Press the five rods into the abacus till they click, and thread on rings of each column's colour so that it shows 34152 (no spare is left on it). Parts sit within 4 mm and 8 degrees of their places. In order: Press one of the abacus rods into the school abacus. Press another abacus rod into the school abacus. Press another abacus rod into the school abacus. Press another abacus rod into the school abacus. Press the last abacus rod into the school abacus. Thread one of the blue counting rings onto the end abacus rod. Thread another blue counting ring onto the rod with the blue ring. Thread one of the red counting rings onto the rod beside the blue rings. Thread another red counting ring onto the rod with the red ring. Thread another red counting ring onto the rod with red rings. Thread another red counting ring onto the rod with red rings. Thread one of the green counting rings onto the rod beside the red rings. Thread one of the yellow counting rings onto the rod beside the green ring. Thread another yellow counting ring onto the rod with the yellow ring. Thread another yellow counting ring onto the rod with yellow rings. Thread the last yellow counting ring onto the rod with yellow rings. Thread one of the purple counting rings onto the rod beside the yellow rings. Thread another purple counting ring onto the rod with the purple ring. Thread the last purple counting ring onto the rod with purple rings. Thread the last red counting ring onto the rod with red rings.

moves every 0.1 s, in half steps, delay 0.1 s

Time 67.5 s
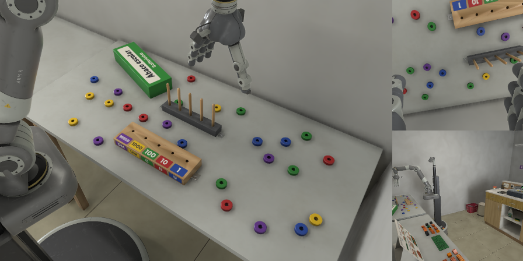C548 R520637428500600500435500576152t500408676i530590678m500590678r470590678e429566392

hold
Ri500503499r500503499
Ri500513494r500513494
Ri500520490r500520490
Ri500528483r500528483
Ri500521485r500521485
Ri500511491r500511491
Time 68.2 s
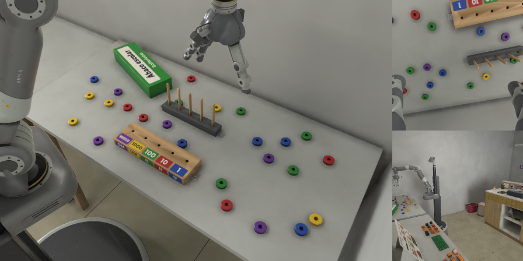C548 R520637428500600500435500576152t500407676i530616665m500590678r470616665e429566392

Ri500505496r500505496
hold
Rt500501500i500507494m500499500r500507494
R498506504500506500500t500509500m500491500
R498514510500516500500t500512500i500503497m500488500r500503497
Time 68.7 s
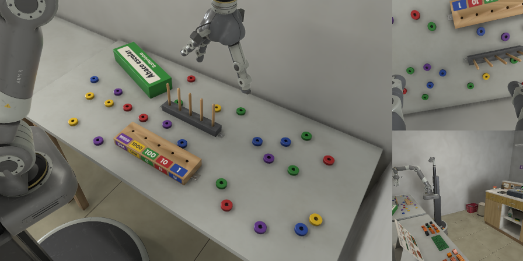C548 R520638429500600500436500577152t500408676i530623659m500589678r470623659e429566392

R498522514502524501500t500511499m500489499
R497528518503532499500t500509499m500490499
R496530520503534499500t500507500m500489500
R495530522502534501500t500507500m500488500
R498530521502536501500t500507500m500488500
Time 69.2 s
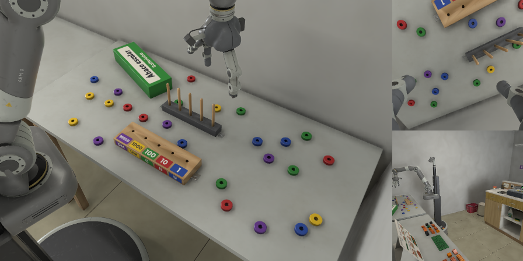C548 R519645433500600501459499591123t500424676i530625657m500570678r470625657e429566393

R498532521504536500500t500507500m500488500
R496530520504534500500t500508500m500488500
R496530520503534499500t500508499m500488500
R495532522503534499500t500509500m500488500
R495530522503534499500t500509500m500488500
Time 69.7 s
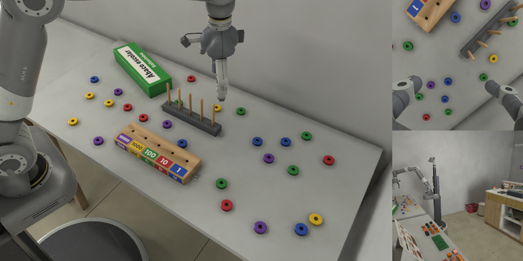C548 R519653439501600504493496600093t500435676i530625657m500551678r470625657e429567396

R494528519503536499500t500510500m500488500
R497530518503536499500t500510500m500488500
R496530520502534501500t500510500m500488500
R496530520504534502500t500510500m500488500
R496530520504534500500t500511500m500488500
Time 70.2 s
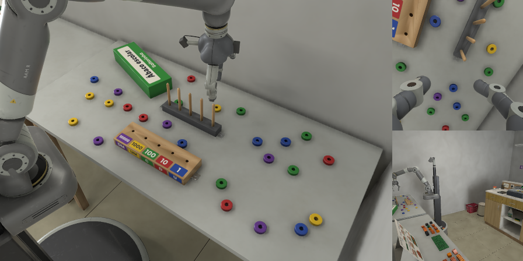C548 R518662445502600505527495596062t500448676i530625657m500533678r470625657e429568400

R496528520503534499500t500512500m500495500
R497528518503534499500t500512500m500495500
R497530518503532499500t500512500
R498532510502522501500t500513500
R498538506500508500500t500513500
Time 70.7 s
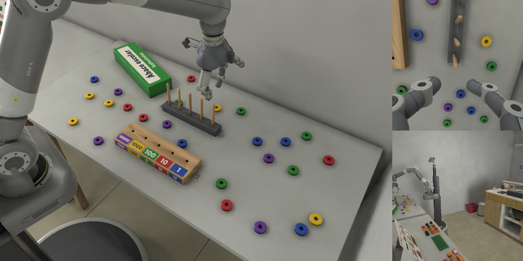C548 R517670450504600506556492583036t500464676i530625657m500524678r470625657e430570404

R501530503t500504499i500499501m500493498r500499501
R499512502t500511496i500494505m500480493r500494505
Rt500504499i500500501m500495499r500500501
Rt500511497i500496503m500490496r500496503
Rt500499502i500503497m500512504r500503497
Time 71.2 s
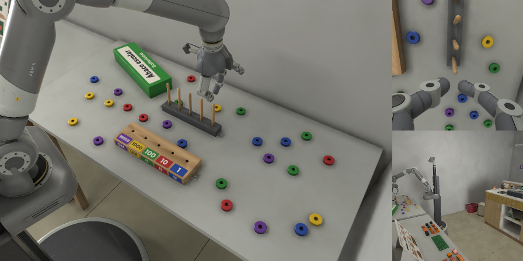C548 R517675450505600506557492582012t500477674i530622659m500512675r470622659e431571405

R500508500
R500522500
R500538500502502501500
R501550498t500499500
R501556498
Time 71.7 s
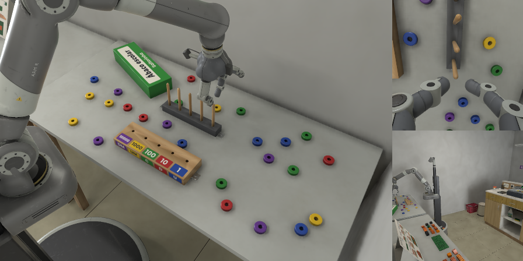C548 R517681450504600507557492581023t500476676i530624657m500522678r470624657e432572406

R500560500t500501500m500499500
R500554500t500505500m500495500
R500542500
R498526499t500505500m500495500
Rt500505500m500495500
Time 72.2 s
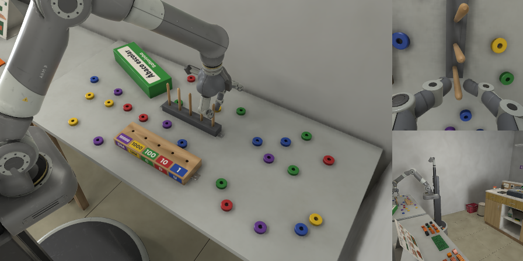C548 R517696450504600507558492581015t500479676i530624657m500518678r470624657e437576409

R500500500t500505500m500495500
Rt500505500m500495500
Rt500505500m500494500
Rt500503499i500499501m500494498r500499501
Rt500506497i500496503m500488494r500496503
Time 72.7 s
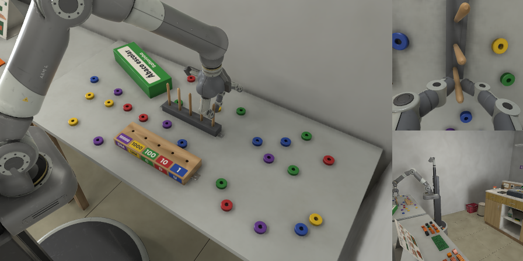C548 R517696450504600507558492581006t500484676i530624657m500514679r470624657e437576409

R500490500t500511495i500493506m500482491r500493506
R500476500t500511495i500492506r500492506
R500460500t500512495i500492506m500483492r500492506
R499452497i500492506r500492506
R489458476i500492505r500492505
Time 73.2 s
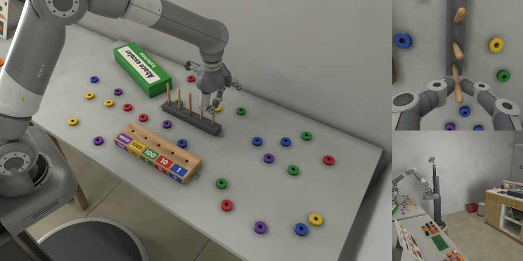C548 R517690450505600507558491581004t500485676i530615664m500512678r470615664e435575408

R472472447i500492505r500492505
R460484425i500492505r500492505
R457492417i500493504r500493504
R456496414i500493504r500493504
R454496413i500493504r500493504
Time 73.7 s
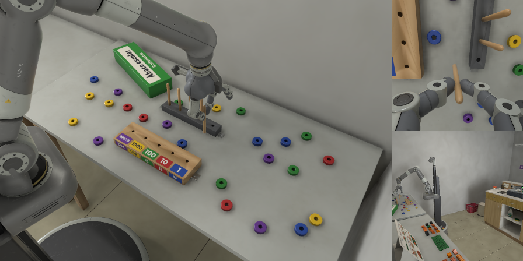C548 R507684433505600507557491581004t500485676i530603672m500512678r470603672e426566398

R453496415
R455496416i500495503r500495503
R464498431
R473498450497500501500
R486500472
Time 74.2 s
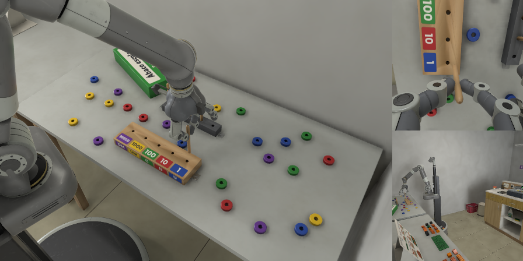C548 R496683412505600508558491581004t500485676i530596676m500512678r470596676e414559386

hold
hold
hold
hold
R500502500
R500506500
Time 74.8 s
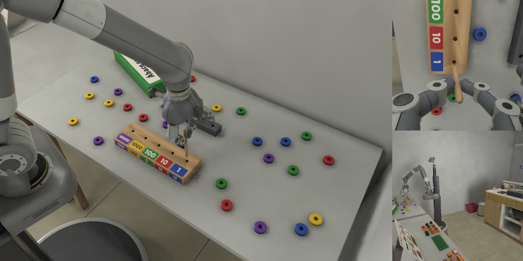C548 R494683410505600507557492581004t500485676i530595676m500512678r470595676e412559385

R500510500
R500510500
R500510500
R500510500
R499510502
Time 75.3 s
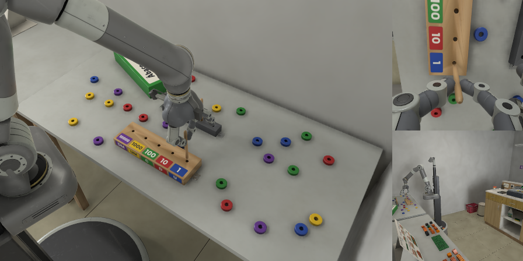C548 R494685410505600506557492581004t500485676i530595676m500512678r470595676e413559385

R499510502
R500512500
R500512500
R500510500
R500510500
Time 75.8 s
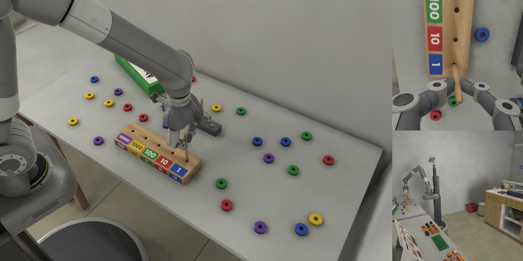C548 R494688410505600506557492581004t500485676i530595676m500512678r470595676e415560386

R500510500
R502510501
R500510500
R500510500
R500510500
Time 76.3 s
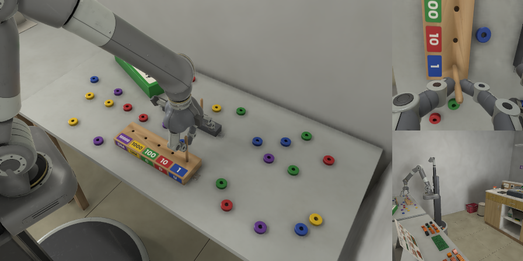C548 R494691410505600506557492581004t500485676i530595676m500512678r470595676e417560387

R500512500
hold
R500502500
R500500500
hold
Rm500484493
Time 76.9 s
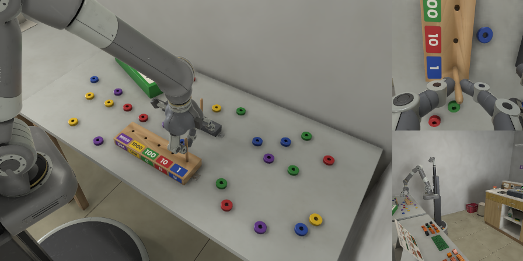C548 R495694410505600506557492581004t500485676i530595676m500512678r470595676e418561388

Rt500505498m500492497
R500502500t500499500m500500501
Rt500498500m500501500
Rt500497500m500502500
R500490500t500496500m500503499
R500474500497500501500t500492500i500510495m500509499r500510495
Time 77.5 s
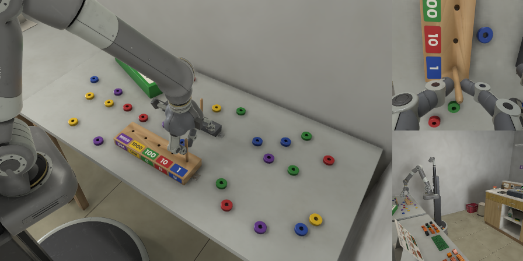C548 R495694410505600506557492581009t500482676i530595676m500514679r470595676e418561388

R500454500497500503500t500494500i500517491m500508500r500517491
R500436500494498504500i500522486r500522486
R504440506494500504500m500502500
R512460518494500504500i500512490r500512490
R516484524494500504500i500508494r500508494
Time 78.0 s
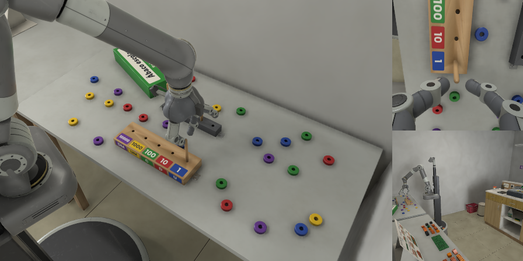C548 R495681410503600503557496582023t500476676i530616664m500522678r470616664e413559386

R518502525
R512512518499500502500i500503498r500503498
R505516509499500502500
R502518501
R500516500
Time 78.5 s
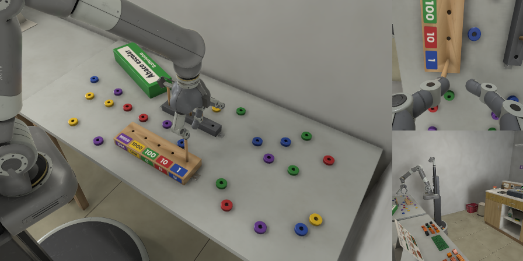C548 R498681415500600500557500582024t500476676i530625657m500523678r470625657e418561390

R500516500
R500522500t500498501
R499524502
Rt500496502
hold
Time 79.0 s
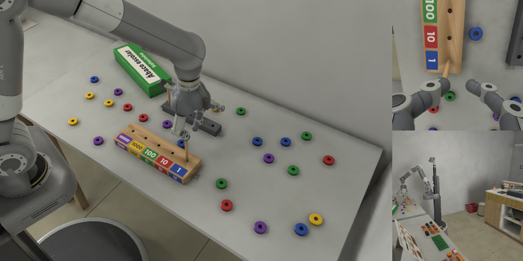C548 R498683415500600499558501582023t500476675i530624658m500523678r470624658e419562390

Rt500498502
hold
R499510502
R499494502t500498503
R502474512
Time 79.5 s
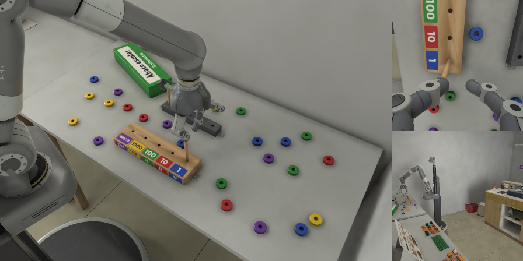C548 R498683415499600499557502582025t500475675i530624658m500523678r470624658e419562391

R503454523505500498500t500500501
R510456550506500496500t500502499
R516476581506500496500
R518498601503500497500
R519510605503500497500e525520549
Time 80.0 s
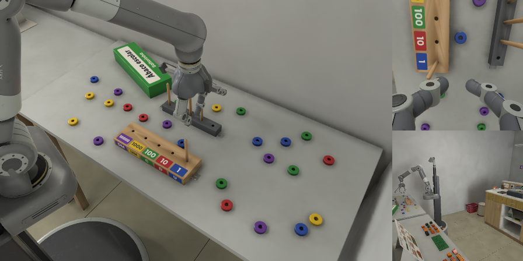C548 R501674426502600503557497582025t500475677i530624658m500523678r470624658e417561391

R518518601503500497500
R517526598506500496500
R515526582
R512518559503500497500
R508510534
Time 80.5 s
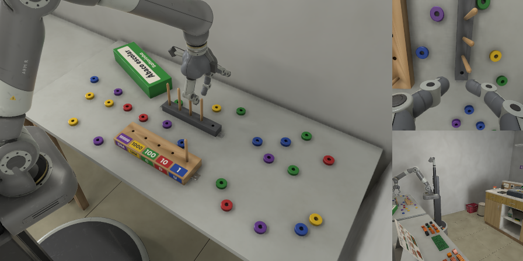C548 R506679453504600505557494582024t500475676i530624658m500523678r470624658e426568405

R502504512
hold
hold
R500504500
R501516498
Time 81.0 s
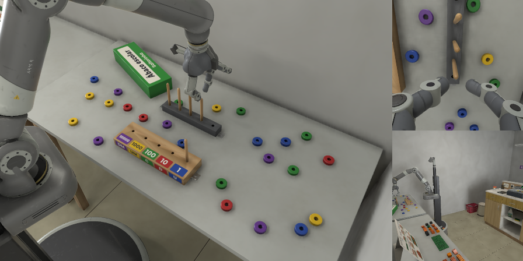C548 R507680458505600506557492582024t500475676i530624658m500523678r470624658e427570407

R501532498
R500548500
R500558500t500505500m500496500
R500552500t500506500m500495500
R500538500t500506500
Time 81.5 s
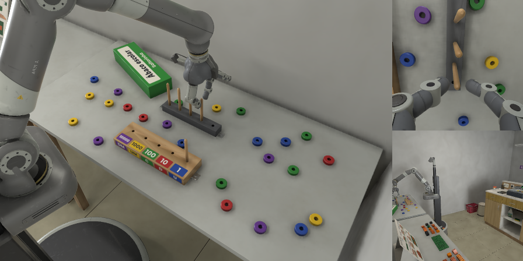C548 R507691458504600506557492582023t500476676i530624658m500522678r470624658e430572409

R498520499t500506500m500495500
Rt500506500m500495500
Rt500506500m500495500
Rt500506500m500495500
Rt500503498m500496498
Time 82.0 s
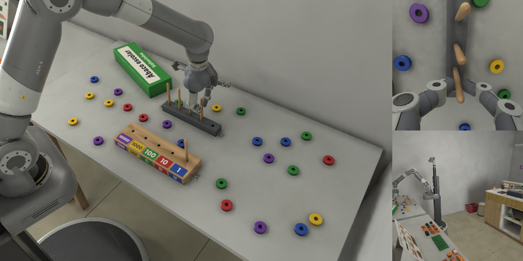C548 R507696457505600506557492582007t500484676i530624658m500515678r470624658e432574411

Rt500506497i500498502m500489495r500498502
R500498500t500510495i500493505m500483492r500493505
R500484500t500511495i500490508m500483492r500490508
R500470500t500511495m500483493
R499456497i500492506r500492506
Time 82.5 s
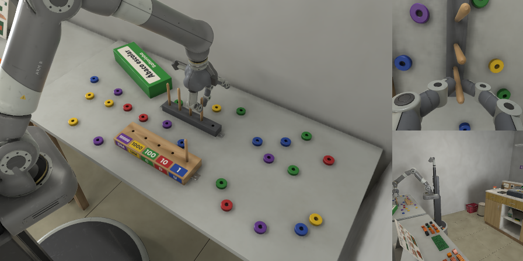C548 R507695458505600506557492582004t500486676i530617663m500514677r470617663e431573410

R495454491i500492505r500492505
R480466465i500492505r500492505
R463484439i500492505r500492505
R454494424i500492505r500492505
R450500418
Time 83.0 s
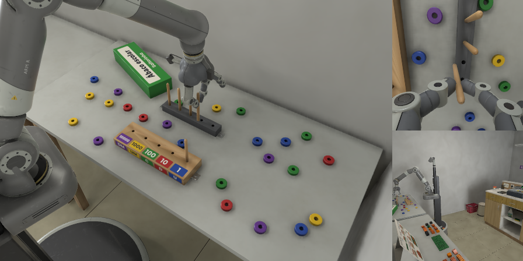C548 R502685450505600506557492582004t500486676i530606671m500514677r470606671e424567403

R449504416
R449504416
R452504417
R455504422499500502500
R464504441
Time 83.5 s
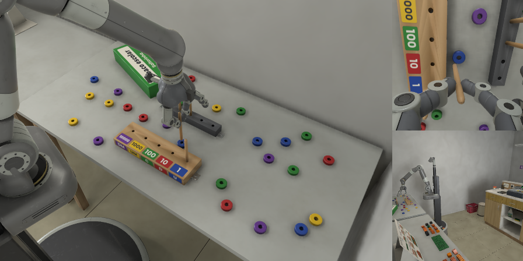C548 R488686427505600507557491582004t500486676i530600675m500514677r470600675e411559389

R475502461
R488502482
hold
hold
R502500501
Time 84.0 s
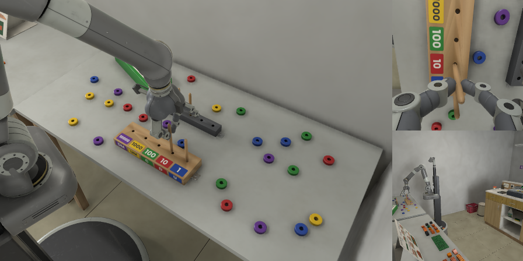C548 R482687418505600507557492582004t500486676i530600675m500514677r470600675e406557384

hold
R502504501
R502508501
R502510501
R502510501
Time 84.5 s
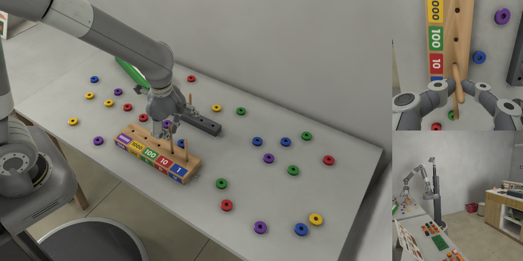C548 R482687418504600506557492582004t500486676i530600675m500514677r470600675e407558385

R500510500
R500512500
R500512500
R500510500
R500510500
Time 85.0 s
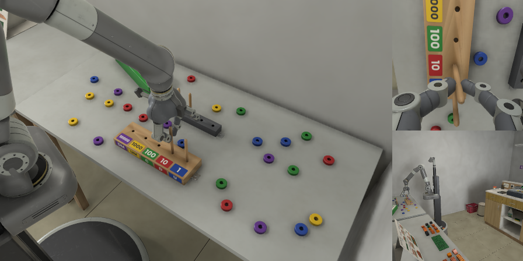C548 R482691418504600506557492582004t500486676i530600675m500514677r470600675e409558386

R500510500
R500510500
R500510500
hold
hold
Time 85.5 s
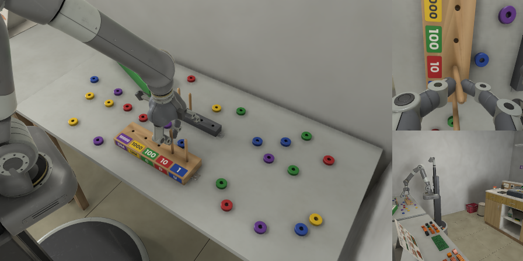C548 R482693418504600507557492582004t500486676i530600675m500514677r470600675e411559387

hold
R500502500t500505498m500491497
Rt500501500m500499500
Rt500498500m500501500
R498498499t500497500m500502500
R498484499t500496499m500503499
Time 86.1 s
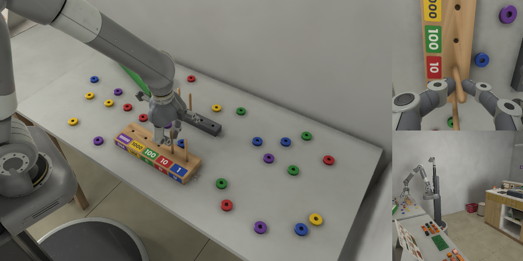C548 R482694418504600506557492582007t500485676i530600675m500515678r470600675e411559387

R500466500497500501500t500491500i500507496m500508500r500507496
R502446501494500504500i500514491m500506500r500514491
R503434503494500504500i500515491r500515491
R506448511494500504500i500514490r500514490
R512468518494500504500i500512491r500512491
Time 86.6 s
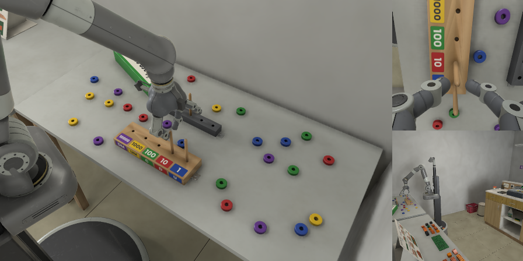C548 R483683418503600504557496582023t500476676i530611668m500522678r470611668e406557384

R518492525496500505500i500509493r500509493
R518506525497500503500
R511514515i500502498r500502498
R504516506i500502498r500502498
R499516502
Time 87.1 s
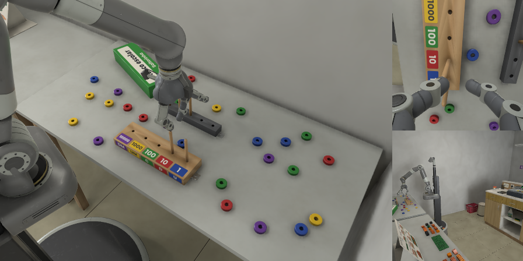C548 R486681424500600500557500582024t500475676i530623659m500522678r470623659e410559388

R498516499
R498518499
R500522500
hold
hold
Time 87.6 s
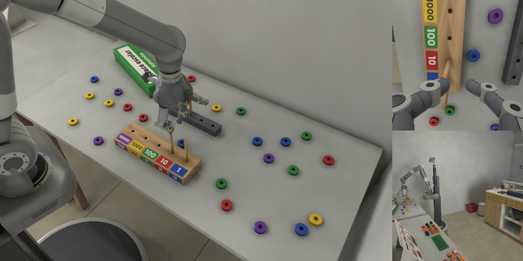C548 R486683423500600499558501582023t500476675i530622659m500522678r470622659e412559389

R501504503t500499502
R502486505
R504464517505500498500
R507450531
R514464560503500497500
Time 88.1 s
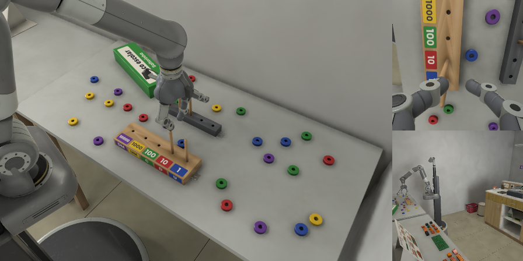C548 R487679425500600500557500582025t500474676i530622659m500522678r470622659e410559388

R521486589506500496500t500501499
R524504599506500496500
R524512599
R524522597503500497500
R522526592506500496500
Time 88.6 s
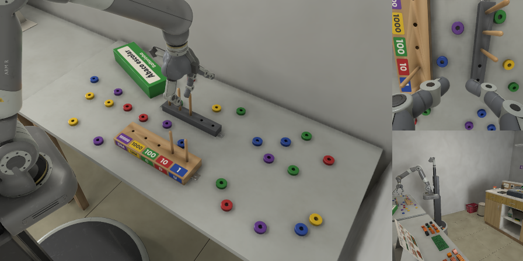C548 R492675447502600504557496582023t500476676i530622659m500522678r470622659e416562397

R516522570i500503497
R510514548
R507508525r500503497
R502502505503500499500
R501498498i500504496
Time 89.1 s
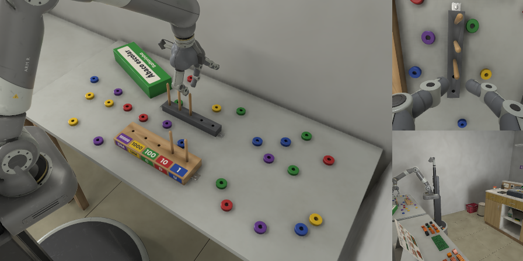C548 R497681465504600506557493582023t500476676i530622659m500522678r470622659e423568407

hold
R500504500r500504496
R500516500e498504510
R500532500
R499550502
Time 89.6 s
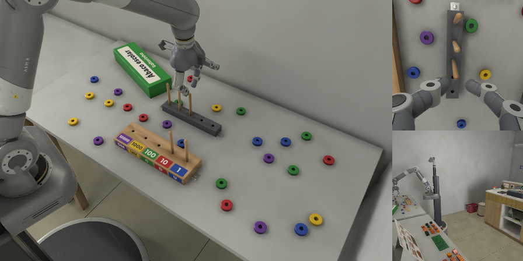C548 R497682464504600507557492582023t500476676i530622659m500522678r470622659e423568407

R501558498t500504500i500503498m500496500r500503498
R501550498m500495500
R500538500t500504500
R500522500t500504500m500495500
Rt500504500m500495500
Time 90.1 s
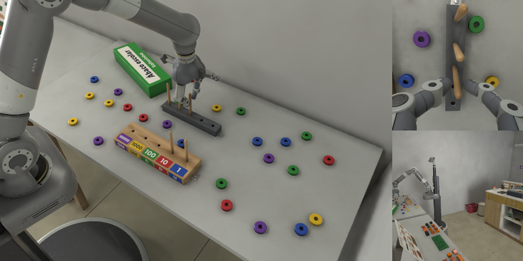C548 R497695465504600507557492582016t500479676i530624657m500518678r470624657e427572412

Rt500504500m500495500
Rt500504500m500495500
Rt500504500m500495500
Rt500502499i500499501m500496498r500499501
R500496500t500506497i500494505m500490495r500494505
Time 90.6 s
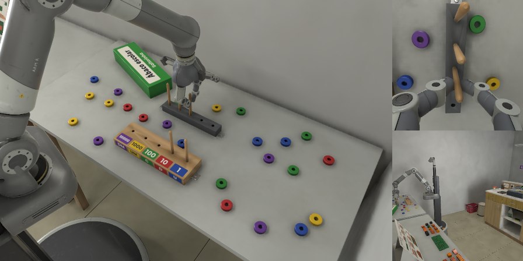C548 R497696465504600507557492582006t500483676i530625657m500513679r470625657e427572412

R500484500t500510496i500493506m500484492r500493506
R500470500t500510496i500492506m500484493r500492506
R499458497t500511496i500492506m500484493r500492506
R493454491i500492506r500492506
R478464469i500492505r500492505
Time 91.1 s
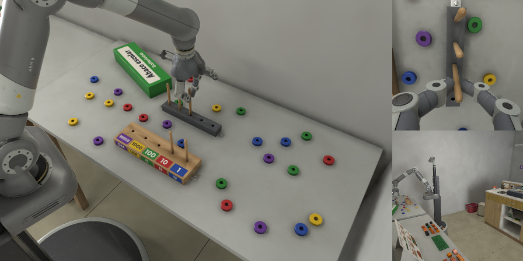C548 R497688464505600507557492582004t500484675i530614665m500512677r470614665e425570410

R461478443t500510496i500492505r500492505
R451490425i500492505r500492505
R447498419i500492505r500492505
R446502421i500492505r500492505
R447504419i500493504r500493504
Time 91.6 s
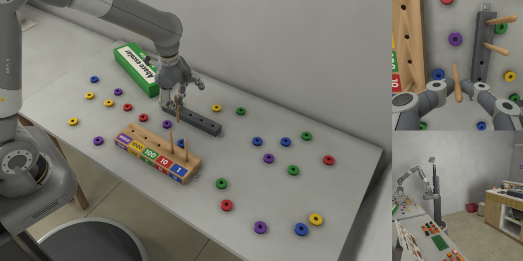C548 R484685447505600507557491582004t500484675i530602673m500512677r470602673e414562397

R447506419
R451508425
R462508445
R474506463
R488502482
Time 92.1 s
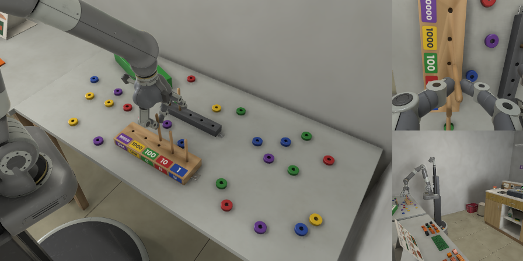C548 R471686428505600507557491582004t500484675i530597676m500512677r470597676e402557384

R498500495
hold
hold
R500500500
R500504500
